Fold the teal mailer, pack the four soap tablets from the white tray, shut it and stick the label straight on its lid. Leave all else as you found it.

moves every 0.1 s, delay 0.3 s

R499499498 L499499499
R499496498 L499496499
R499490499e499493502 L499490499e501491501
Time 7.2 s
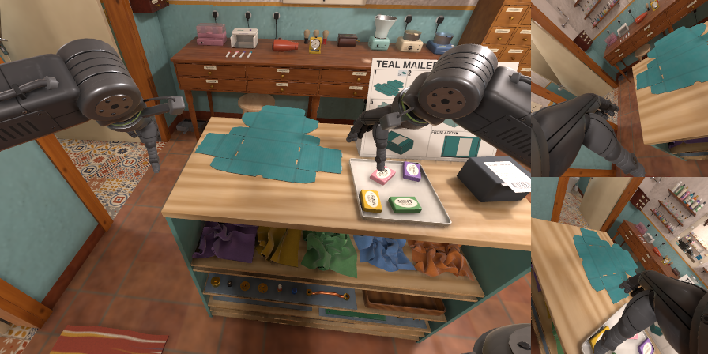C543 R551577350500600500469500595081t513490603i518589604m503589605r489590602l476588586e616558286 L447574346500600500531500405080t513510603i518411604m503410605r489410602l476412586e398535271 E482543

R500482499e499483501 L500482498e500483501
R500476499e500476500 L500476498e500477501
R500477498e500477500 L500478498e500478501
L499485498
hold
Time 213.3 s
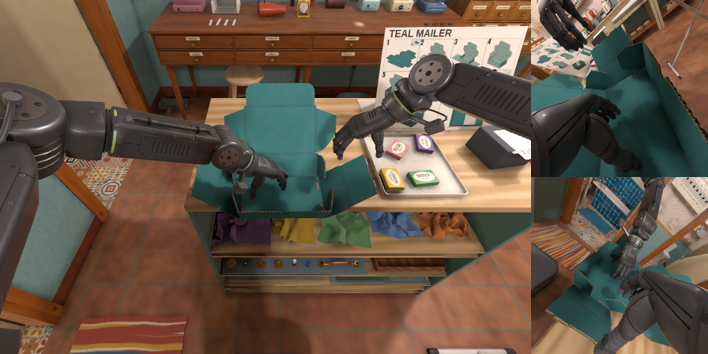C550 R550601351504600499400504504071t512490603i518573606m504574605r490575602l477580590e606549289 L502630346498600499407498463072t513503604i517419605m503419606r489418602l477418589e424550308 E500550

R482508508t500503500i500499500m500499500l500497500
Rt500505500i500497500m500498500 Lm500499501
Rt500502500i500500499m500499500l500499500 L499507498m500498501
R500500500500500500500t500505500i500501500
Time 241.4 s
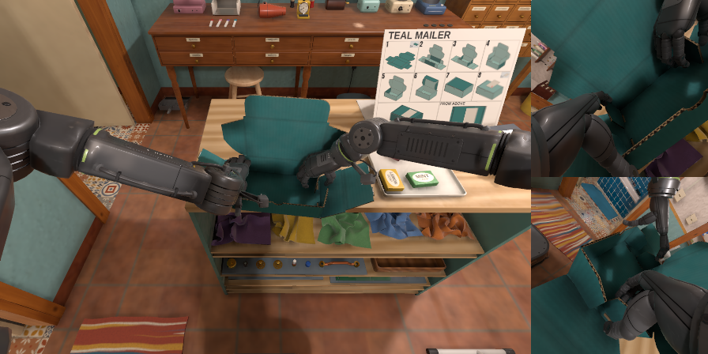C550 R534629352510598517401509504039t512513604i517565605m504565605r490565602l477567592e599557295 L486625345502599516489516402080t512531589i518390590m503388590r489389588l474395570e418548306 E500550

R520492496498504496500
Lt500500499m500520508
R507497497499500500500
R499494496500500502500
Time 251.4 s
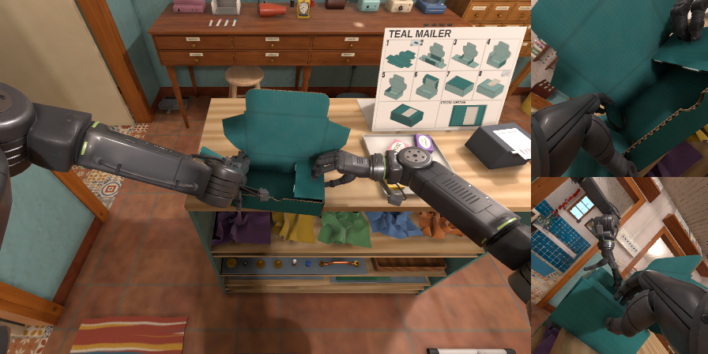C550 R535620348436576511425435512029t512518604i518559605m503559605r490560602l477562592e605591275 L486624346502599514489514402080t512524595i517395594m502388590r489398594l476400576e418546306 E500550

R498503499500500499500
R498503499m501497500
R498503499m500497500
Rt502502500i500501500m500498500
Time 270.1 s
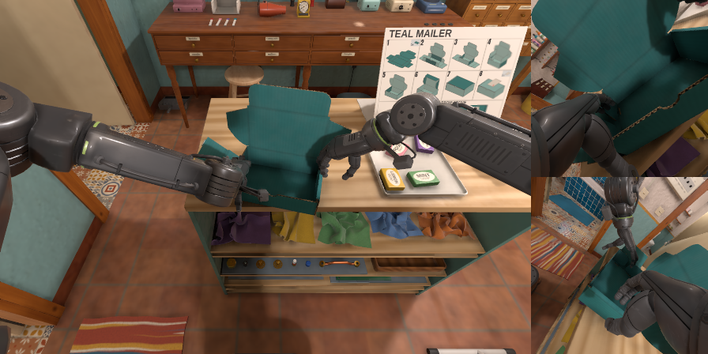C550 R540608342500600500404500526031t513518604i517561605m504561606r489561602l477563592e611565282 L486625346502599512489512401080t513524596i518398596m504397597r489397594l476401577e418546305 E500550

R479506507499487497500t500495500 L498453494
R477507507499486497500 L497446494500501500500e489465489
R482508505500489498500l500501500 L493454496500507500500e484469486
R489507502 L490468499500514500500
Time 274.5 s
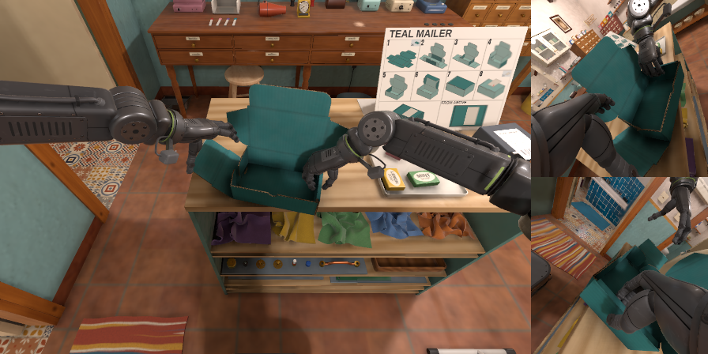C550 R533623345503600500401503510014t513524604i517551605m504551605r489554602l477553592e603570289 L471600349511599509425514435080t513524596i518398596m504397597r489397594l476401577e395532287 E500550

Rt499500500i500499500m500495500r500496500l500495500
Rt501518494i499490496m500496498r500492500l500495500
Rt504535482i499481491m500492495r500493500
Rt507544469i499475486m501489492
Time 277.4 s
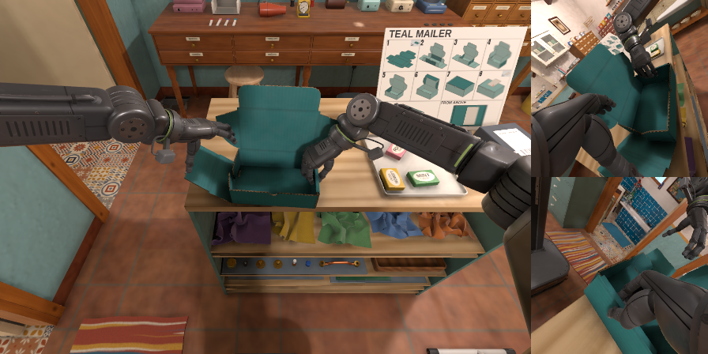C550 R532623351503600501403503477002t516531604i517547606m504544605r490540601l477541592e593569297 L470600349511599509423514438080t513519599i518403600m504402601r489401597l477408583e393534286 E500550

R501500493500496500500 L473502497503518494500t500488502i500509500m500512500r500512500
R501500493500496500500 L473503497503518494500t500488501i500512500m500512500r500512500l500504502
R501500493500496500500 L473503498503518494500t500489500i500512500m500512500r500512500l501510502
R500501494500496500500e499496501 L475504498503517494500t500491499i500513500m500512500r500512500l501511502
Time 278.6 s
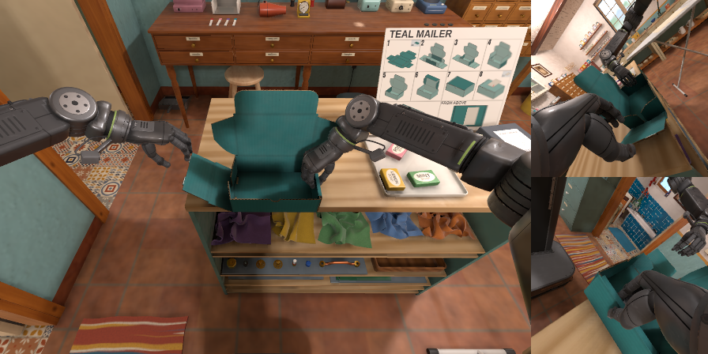C550 R532623348503600501405503469002t515531604i517547606m504544605r490540601l477541592e594567297 L450602348527596507407528477033t513485604i518440605m503439605r490439602l477436592e384553277 E500550

Lt500503500m500499500
hold
hold
Rt499541471 L501499500
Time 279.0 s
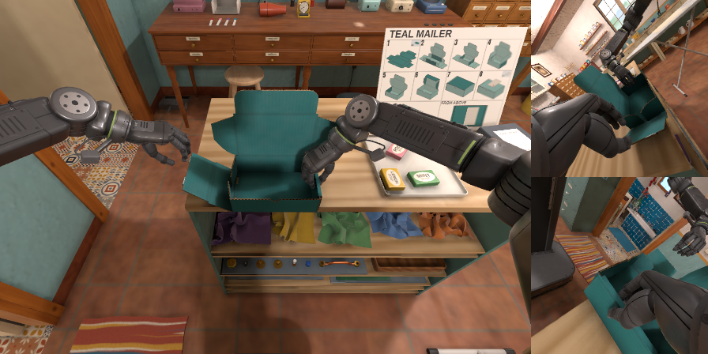C550 R532623348503600501405503469002t515531604i517547606m504544605r490540601l477541592e594567297 L450602348527596507407528477018t513474603i518445605m503442605r490439602l477438592e384553277 E500550

hold
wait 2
L481518503502503489500
L464537506505505478500e502546495
L465555506506504473500e507564495
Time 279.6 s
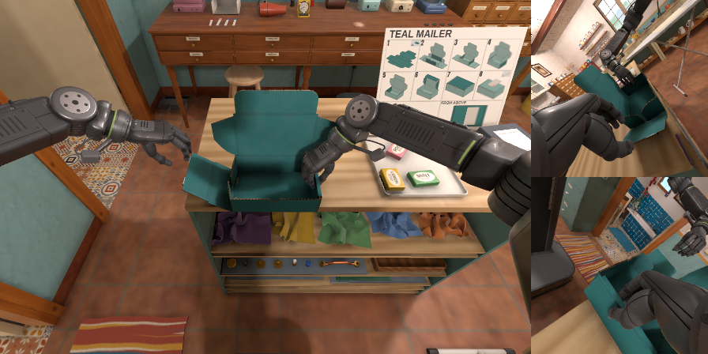C550 R532623348503600501405503469002t515531604i517547606m504544605r490540601l477541592e594567297 L450602348527596507407528477028t513482604i518441605m503440605r490439602l477438592e384553277 E500550

Rt499541472i498470482 L480560503507502475500e513566496
L494547500505500483500e513550498
L501529499
hold
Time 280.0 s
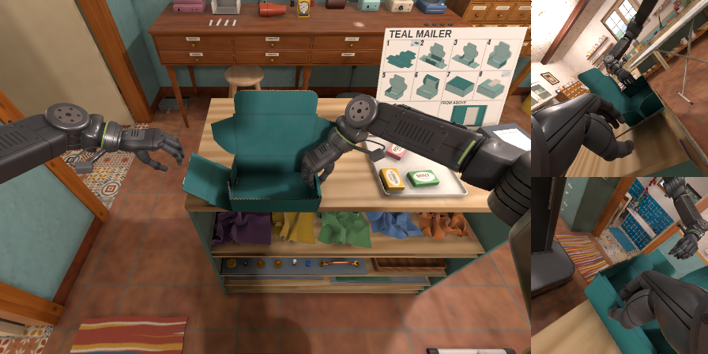C550 R532623348503600501405503469002t515531604i517547606m504544605r490540601l477541592e594567297 L444610350542591508411542481028t513482604i518440605m503440605r490439602l477438592e384563276 E500550

hold
hold
hold
L508497499500501499500
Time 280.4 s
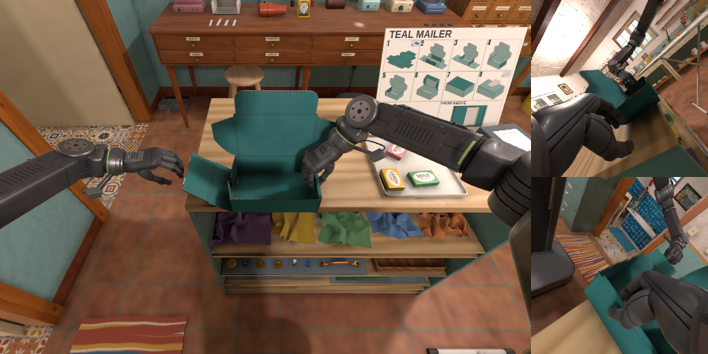C550 R532623348503600501405503469002t515531604i517547606m504544605r490540601l477541592e594567297 L443621350555583511419556484028t513482604i518440605m503440605r490439602l477438592e387575276 E500550

L514495499500502498500e505508503
L521493500501503497500e508513504
L523492500501503497500e509514504
L523490500501503496500e509514504
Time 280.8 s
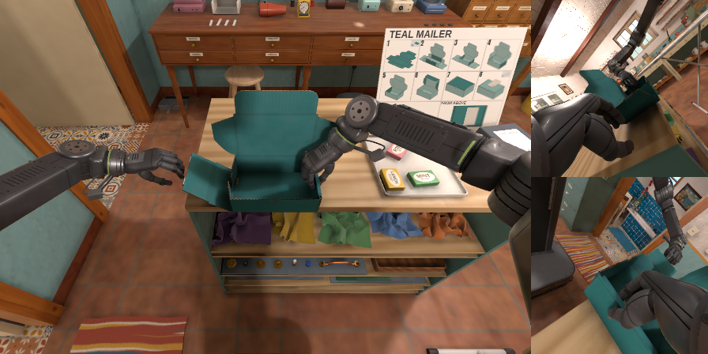C550 R532623348503600501405503469002t515531604i517547606m504544605r490540601l477541592e594567297 L443622350555583511419556484028t513482604i518440605m503440605r490439602l477438592e387575276 E500550

L522488500501503496500e509513504
L521487500501503495500e510514504
L522486500501504495500e511514505
L527485500501505494500
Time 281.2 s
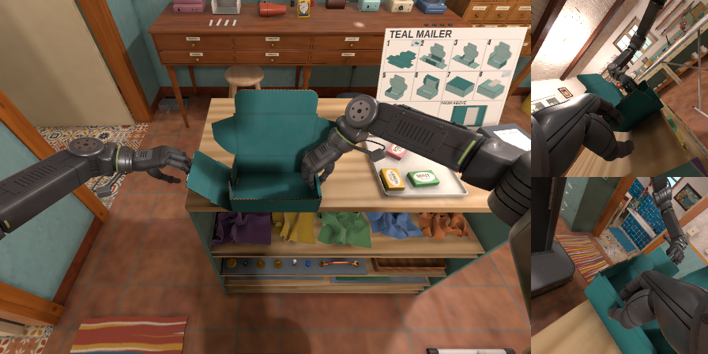C550 R532623348503600501405503469002t515531604i517547606m504544605r490540601l477541592e594567297 L449619351558581510420559486028t513482604i518440605m503440605r490439602l477438592e389579276 E500550

L533484500501507492500
L538486501501509492500
L540490501500509492500
L537495501500507495500
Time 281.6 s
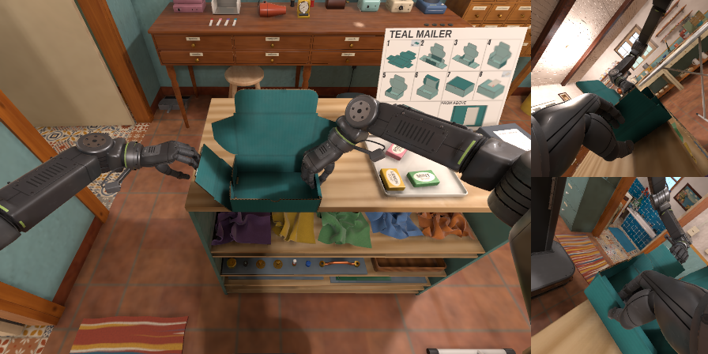C550 R532623348503600501405503469002t515531604i517547606m504544605r490540601l477541592e594567297 L456615351562578508423563490028t513482604i518440605m503440605r490439602l477438592e392583278 E500550

Rt498541472i498470481r500499500 L531498500500504497500t500500501m500499501
L521500499
hold
hold
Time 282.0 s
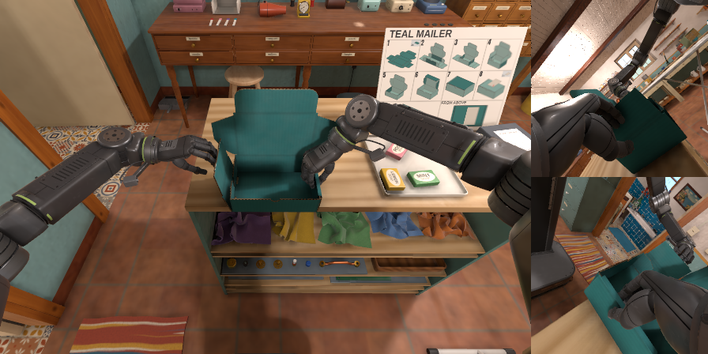C550 R532623348503600501405503469002t515531604i517547606m504544605r490540601l477541592e594567297 L468612351569573503427569497028t513482604i518440605m503441605r490439602l477438592e398586282 E500550

Rr501497499
hold
hold
L509502499m500500499
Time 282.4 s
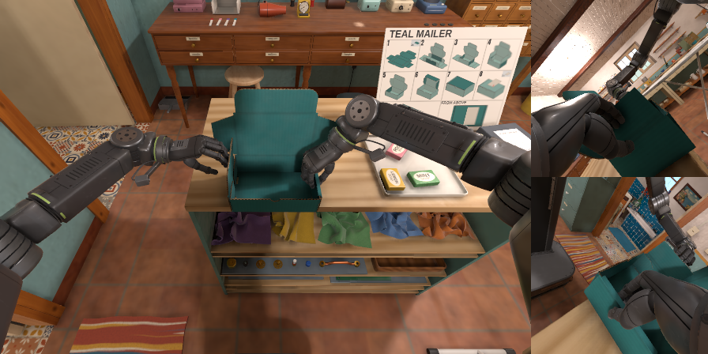C550 R532623348503600501405503469002t514530604i517547606m504544605r489540602l477541592e594567297 L473612351570572502428570498029t513482605i518440605m503440606r490439602l477438592e401587284 E500550

L517505499
L521508498
L521511499
L516514499
L512517499i500498501
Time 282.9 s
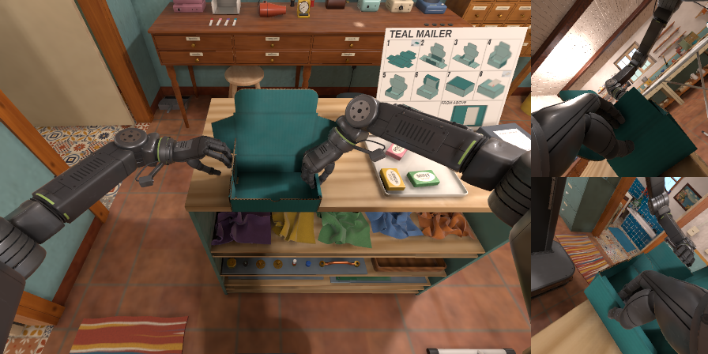C550 R532623348503600501405503469002t514530604i517547606m504544605r490540602l477541592e594567297 L475612351570572502428570498028t513482605i518441605m503440605r490439602l477438592e401587284 E500550

L508517499500500502500
L505517499500500505500
L504516499500500508500i501501500
L503514499500500510500m500502501
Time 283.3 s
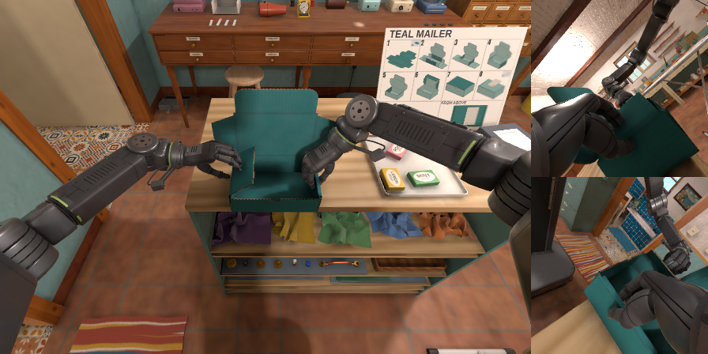C550 R532623348503600501405503469002t514530604i517547606m504544605r490540602l477541592e594567297 L480616351570572502428570498029t513482605i517439605m503440605r490439602l477438592e404590285 E500550

L502511499500500509500
Li500502499m500503500
hold
Li500503500m500504500
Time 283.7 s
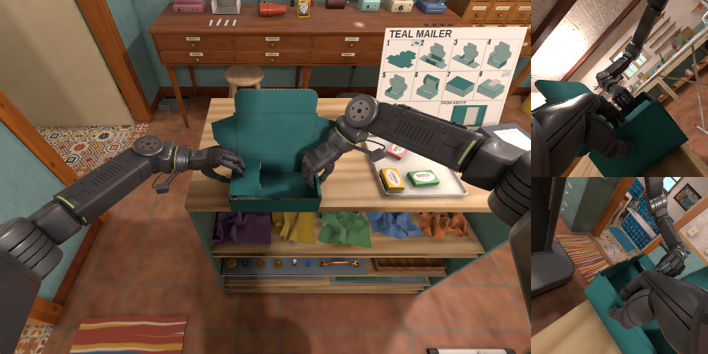C550 R532623348503600501405503469002t514530604i517547606m504544605r490540602l477541592e594567297 L481620351566575502425566498031t513482605i518438606m503438605r490439602l477438592e406590286 E500550

Li500503500m500504500
hold
hold
Lm500504499
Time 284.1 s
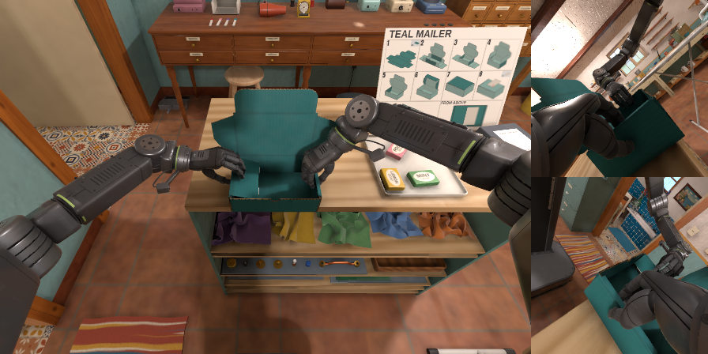C550 R532623348503600501405503469002t514530604i517547606m504544605r490540602l477541592e594567298 L481622351562578502422562498030t513482605i518439606m503439606r490439602l477438592e405590286 E500550

Li499503499
L502504499499500505500
L502506500499500510500m500504499
L503508500499500514500i500503500
L503509500500500517500
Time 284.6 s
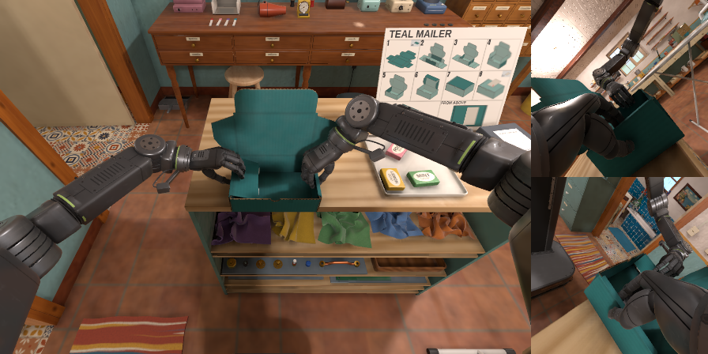C550 R532623348503600501405503469002t514530604i517547606m504544605r490540602l477541592e594567298 L481622351562578502422562498029t513482605i518440605m503439605r490439602l477438592e405590286 E500550

L504508500500500518500t500499499
L504506499500500519500e500479512
Ri497470481m501489494 L504505499499499520500
L503504500499499520500m501502501
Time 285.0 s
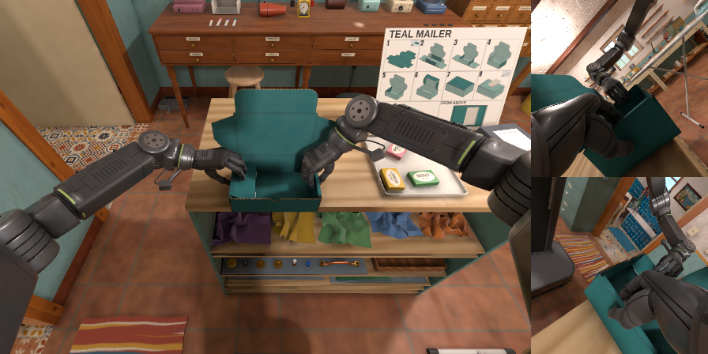C550 R532623348503600501405503469002t514530604i517547606m504544605r490540602l477541592e594567298 L481623351553585501415553498028t513482605i517440605m503441605r490439602l477438592e405587288 E500550

Rm502488493 Li500501500
Rm503487492 L501502500500500509500
Lt500499501m500501500
Rm501489494 Li501500500
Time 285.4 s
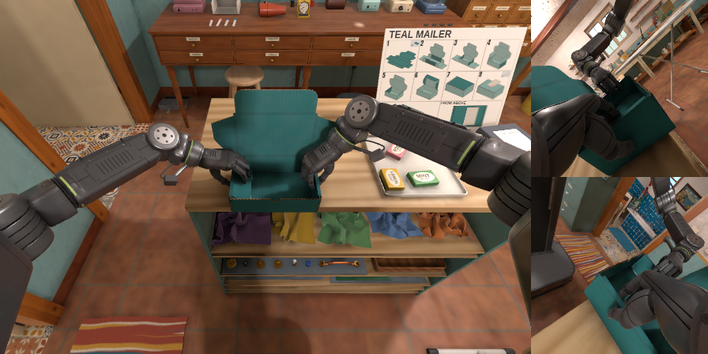C550 R532623348503600501405503469002t514530604i518547606m501543604r490540602l477541592e594567298 L482625351535594501406535497027t513482604i517441605m503441605r490439602l477438592e405581291 E500550

Rm500490495
Rm499491496 Lm499501500
L500501499500500501500
Rm502488493 L500502499500501505500m499500500
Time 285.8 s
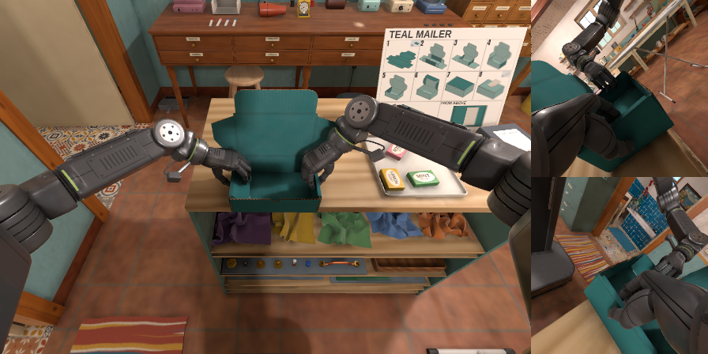C550 R532623348503600501405503469003t515530604i518547606m505544605r490540602l477541592e594567297 L482626351528596501404528498027t513481605i518441605m504441606r490439602l477438592e405579293 E500550

L501504500500502510500i499500500
L501505500500503514500m500500499
L502506501499503516500m500501499
L502505500500502516500t500500499
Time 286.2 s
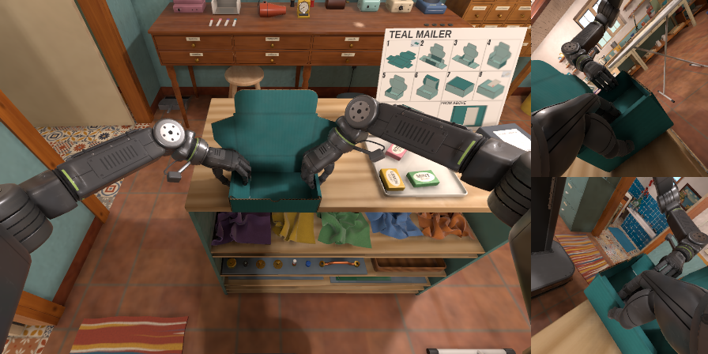C550 R532623348503600501405503469002t515530604i518547606m503543605r490540602l477541592e594567297 L482626351527596501404527498028t513481605i518441605m503441606r490439602l477438592e406578293 E500550

L501505500500501517500
L501504500500500517500t500501500
L501504500500500516500m501501500
Rm502487492 L501502500500500512500
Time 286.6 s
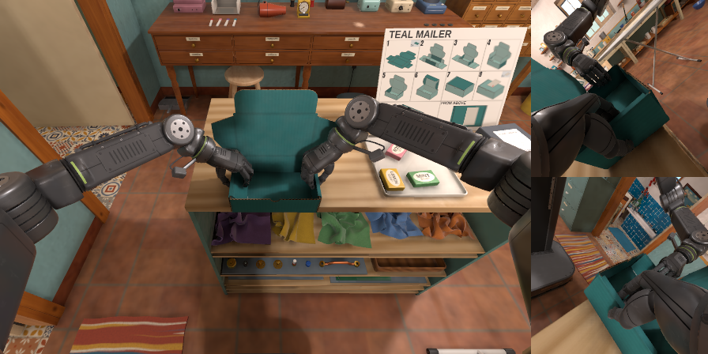C550 R532623348503600501405503469002t515530604i518547606m502543605r490540602l477541592e594567297 L482628351512599500401512501028t513481605i517440605m503440605r490439602l477438592e409575296 E500550

hold
Rm502488493
Rm500490495
hold
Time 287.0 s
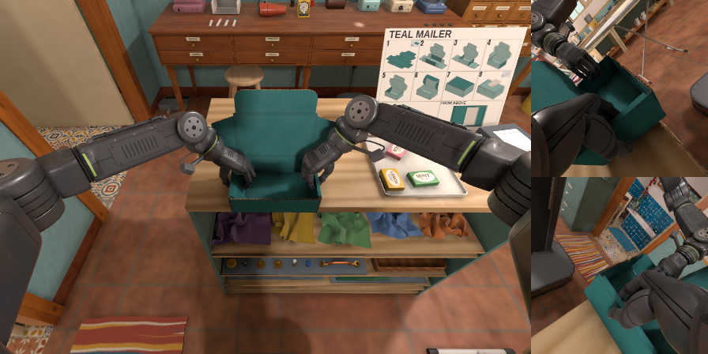C550 R532623348503600501405503469002t515530604i518547606m503543605r490540602l477541592e594567297 L482629351496600500400496501029t513482605i517440605m504440605r490439602l477438592e412571300 E500550

Rm502487492 Lm500500501
Lt500497500m499499501r500503500l500502500
L499500499500500499500t500494500r500505500l500504500
Rm500490494 L499500499500500498500r500505500l500504500
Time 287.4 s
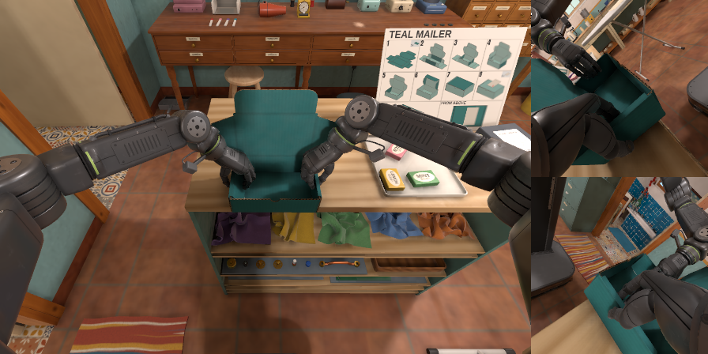C550 R532623348503600501405503469002t514530604i518547606m501543605r490540602l477541592e594567297 L482629351493600500400493501029t513482605i517440605m504440605r490439602l477438592e412571300 E500550

L497500499500500496500t500495500r500501500l500505500
L496500499500500495500t501493498i500505499m500503499r500502499l500503500
Rm502488493 L495500499500500493500t503475490i500514496m501508497r500505498
L495500499500500492500t505462478i500523491m501513495r501507498e493504495
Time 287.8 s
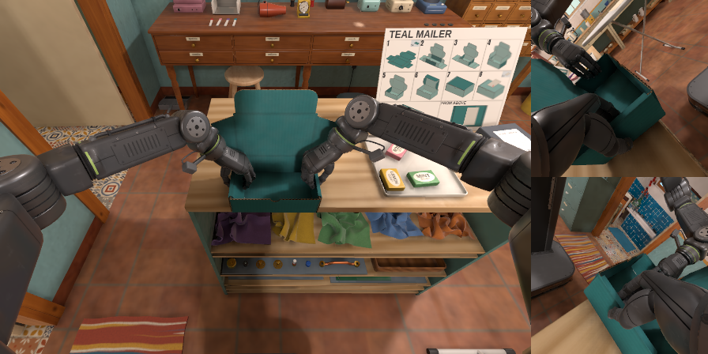C550 R532623348502600501405503469002t515530604i518547606m504543605r490540602l477541592e594567297 L482629351494600500400494501025t513477605i517440605m503439606r489442603l477442592e412571300 E500550

L496499500500500492500t506461475i499525490m501513495r501508498
Rm503487492 L497500500500500493500t505463476i498524490m500513495l500501500
L500499499500500494500t505468479i500518492m500509497l500502500
Li500520491r500503499l500503500
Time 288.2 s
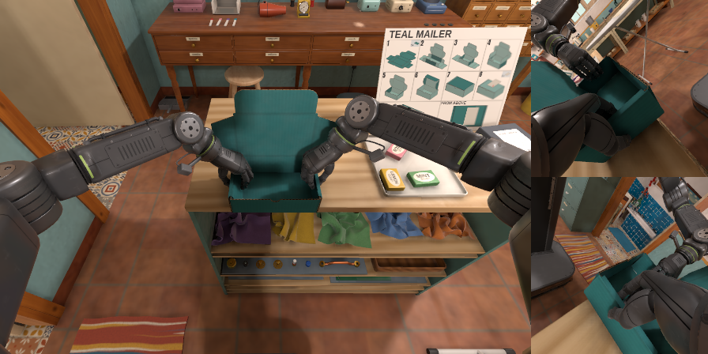C550 R532623348503600501405503469002t515530604i518547606m502543605r490540602l477541592e594567297 L481629351499600500400499501017t513472603i518442605m503442605r489443602l477444592e410572298 E500550

Rm502489493 Ll500502500
Lr500504499
hold
L502499500
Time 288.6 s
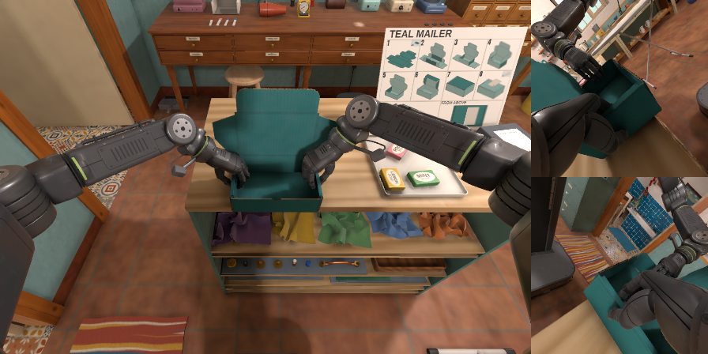C550 R532623348503600501405503469002t515530604i518546606m503542604r490539602l477541592e594567297 L480629351507600500400507501003t514465601i517449603m504448603r490448601l477446592e408573297 E500550

Rm501490494
hold
Rm500491495 L502499500500500501500
Rm498494497 L503500500500500506500t505470480m500509496r500505498
L504501500500500512500
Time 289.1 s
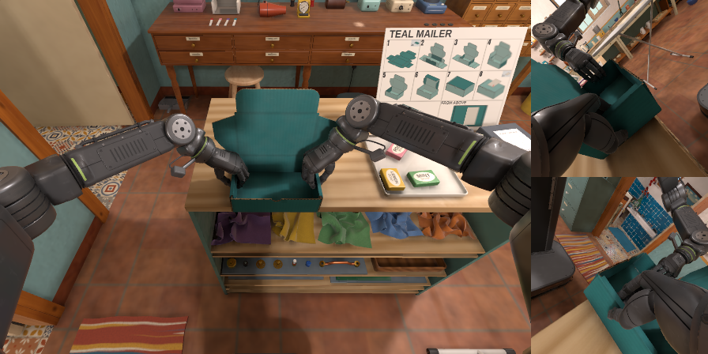C550 R532623348503600501405503469002t515530604i518546606m504543604r490539602l477541592e594567297 L480629351507600500400507501003t513465601i516449604m504449603r490448601l477447592e408573297 E500550

Rm500491495 L504503500501499516500
L504504499501499517500
L504505499501499513500
Rm499492496 L503507499500500509500t504469480i500518492
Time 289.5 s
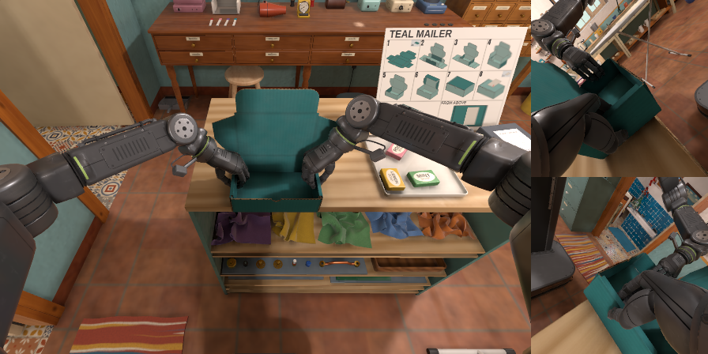C550 R532623348503600501405503469003t515530604i518547606m504543605r490539602l477541592e594567297 L480629351503600499400503501003t513465601i516450603m503449603r490449601l477447592e410572298 E500550

hold
hold
Lt504467478i493515493
L500506498
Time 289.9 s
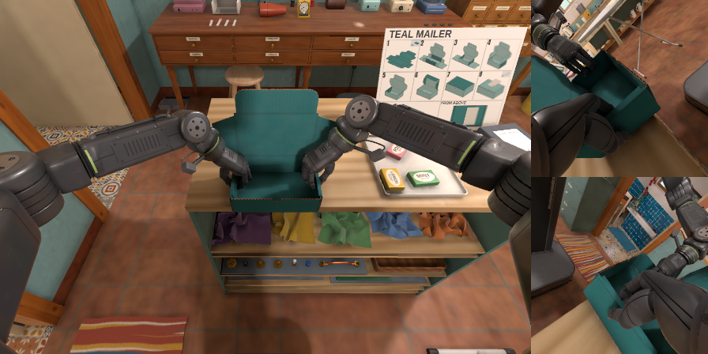C550 R532623348503600501405503469003t515530604i518546606m505543605r490539602l477541592e594567298 L480630351490599500401490501003t513466602i517450603m503450603r490450601l477447592e413569301 E500550

hold
hold
hold
L501504500
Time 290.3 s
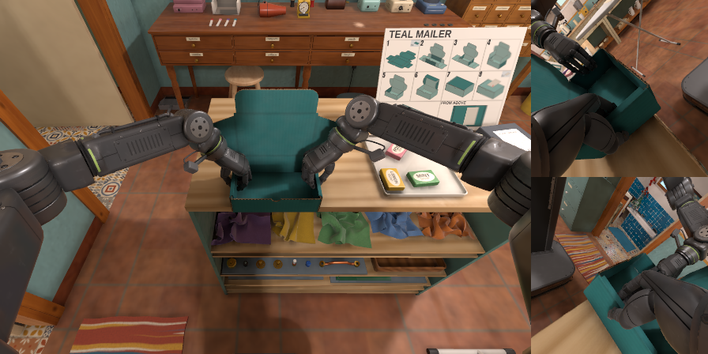C550 R532623348503600501405503469003t515530604i518547606m504543605r490539602l477541592e594567298 L480630351487599500401487501003t514467602i521451603m503451602r490451600l477447592e413569301 E500550

L501501499
hold
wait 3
Lt502482492i498509497m501504498r500502499
Lt501500500i500501500m500501500r500501500
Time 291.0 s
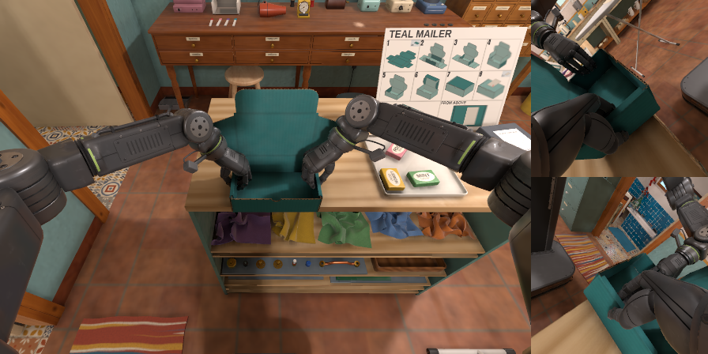C550 R532623348503600501405503469003t515530604i518547606m504543605r490539602l477541592e594567297 L480630351487599500401487501003t513467602i519451603m503450602r490450600l477447592e413569301 E500550

Lt500501500i500499500m500499500r500499500l500499500
Lt500501500i501498500m500498500r500498500l500498500
Lt500500499i500497500m500497500r500497500l500497500
Lt500501499i500497500m500497500r500497500l500496500
L500500500t500511501i500491501m500492502r500492501l500491500
Lt500514502r500492501
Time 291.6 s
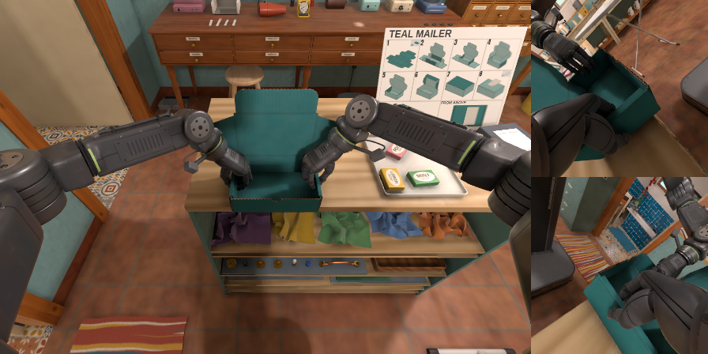C550 R532623348503600501405503469003t515530604i518547606m504543605r490539602l477541592e594567297 L480630351487599500401487501008t513470603i519449604m503449602r489449600l477446592e413569301 E500550

Lt500510502i499495501r500494501
Lt500504501m500497501r500497501
Li499499501
hold
